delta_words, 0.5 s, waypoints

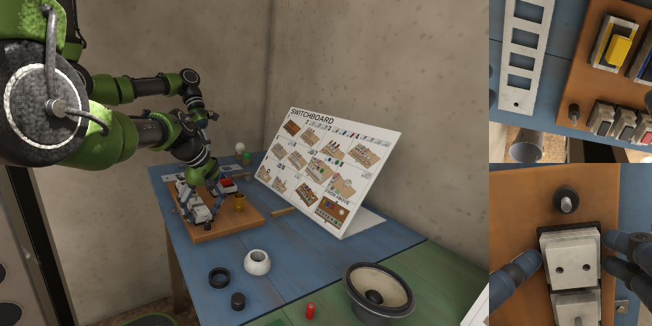R -100 365 568, -4 100 -3, -89 -5 -45, 47, tips 0 -32 144, 12 33 146, -12 33 146. L -152 288 843, 0 100 0, 60 0 -80, 121, tips 0 70 146, 12 -68 147, -12 -68 147. Base. Camera 1226, 1 36 93, 100 -3 0

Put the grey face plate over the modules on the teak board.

R right 24 up 46 near 6 tipaway 0 close 6t500502501i500496501m500496501 L right 1 up 12 away 13 tipaway 8 cw 27 tipright 5 close 43t500476499i500522499m500522499 B500500500
